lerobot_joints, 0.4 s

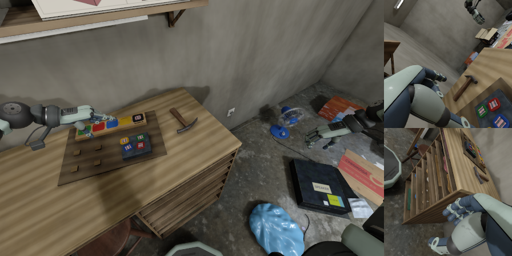R joints 140 57 -15 62 -8 -77 -113, 416 -540 90, -4 -2 -100, 31 95 -3, 42, tips 13 12 104, 18 66 105, 3 66 105, -11 67 102. L joints 139 43 2 88 -43 -44 -66, 533 240 192, 15 -40 -90, -31 85 -43, 61, tips 13 11 103, 13 -89 104, 5 -37 63, -8 -33 58. Torso joints 679. Base. Head -8 48. Camera 132 -12 590, 66 -9 -74, -14 -99 0
{"right_j1.pos": 139.7, "right_j2.pos": 57.2, "right_j3.pos": -14.7, "right_j4.pos": 61.7, "right_j5.pos": -7.9, "right_j6.pos": -76.8, "right_j7.pos": -112.8, "right_grip.pos": 52, "right_thumb_x.pos": 12.7, "right_thumb_y.pos": 12.2, "right_thumb_z.pos": 104.3, "right_index_x.pos": 17.9, "right_index_y.pos": 66.4, "right_index_z.pos": 105.4, "right_middle_x.pos": 3.3, "right_middle_y.pos": 66.3, "right_middle_z.pos": 104.8, "right_ring_x.pos": -10.7, "right_ring_y.pos": 66.7, "right_ring_z.pos": 101.7, "left_j1.pos": 139.2, "left_j2.pos": 42.7, "left_j3.pos": 1.7, "left_j4.pos": 87.5, "left_j5.pos": -43.1, "left_j6.pos": -44.0, "left_j7.pos": -66.4, "left_grip.pos": 76, "left_thumb_x.pos": 13.0, "left_thumb_y.pos": 10.8, "left_thumb_z.pos": 103.1, "left_index_x.pos": 13.0, "left_index_y.pos": -89.3, "left_index_z.pos": 103.7, "left_middle_x.pos": 5.0, "left_middle_y.pos": -36.6, "left_middle_z.pos": 62.9, "left_ring_x.pos": -8.4, "left_ring_y.pos": -33.2, "left_ring_z.pos": 58.3, "t1.pos": 678.8, "forward.pos": 0.0, "left.pos": 0.0, "turn_left.pos": 0.0, "pan.pos": -7.9, "tilt.pos": 47.9}

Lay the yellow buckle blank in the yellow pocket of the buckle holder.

{"right_j1.pos": 139.6, "right_j2.pos": 57.2, "right_j3.pos": -14.7, "right_j4.pos": 61.6, "right_j5.pos": -7.9, "right_j6.pos": -76.8, "right_j7.pos": -112.8, "right_grip.pos": 52, "right_thumb_x.pos": 13.0, "right_thumb_y.pos": 11.8, "right_thumb_z.pos": 104.2, "right_index_x.pos": 17.5, "right_index_y.pos": 66.6, "right_index_z.pos": 105.4, "right_middle_x.pos": 3.2, "right_middle_y.pos": 66.4, "right_middle_z.pos": 104.8, "right_ring_x.pos": -10.8, "right_ring_y.pos": 66.5, "right_ring_z.pos": 101.6, "left_j1.pos": 131.7, "left_j2.pos": 37.1, "left_j3.pos": 3.5, "left_j4.pos": 81.5, "left_j5.pos": -41.5, "left_j6.pos": -44.4, "left_j7.pos": -67.6, "left_grip.pos": 47, "left_thumb_x.pos": 13.1, "left_thumb_y.pos": -7.6, "left_thumb_z.pos": 92.0, "left_index_x.pos": 13.0, "left_index_y.pos": -75.3, "left_index_z.pos": 97.7, "left_middle_x.pos": 5.4, "left_middle_y.pos": -36.3, "left_middle_z.pos": 63.3, "left_ring_x.pos": -7.9, "left_ring_y.pos": -33.8, "left_ring_z.pos": 55.7, "t1.pos": 678.8, "forward.pos": 0.0, "left.pos": 0.0, "turn_left.pos": 0.0, "pan.pos": -8.0, "tilt.pos": 47.9}
